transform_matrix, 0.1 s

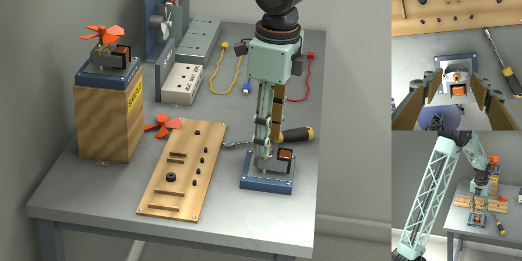R 676 -265 102, 0 0 -100, -24 -97 0, 66. Camera 623 938 841, 15 -84 -52, -98 -19 2
matrix: 0.971 -0.238 0.001 0.676 -0.238 -0.971 -0.003 -0.265 0.001 0.002 -1.000 0.102; gripper: 0.066

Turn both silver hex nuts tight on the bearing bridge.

matrix: 0.992 0.126 0.002 0.676 0.126 -0.992 -0.002 -0.265 0.001 0.002 -1.000 0.103
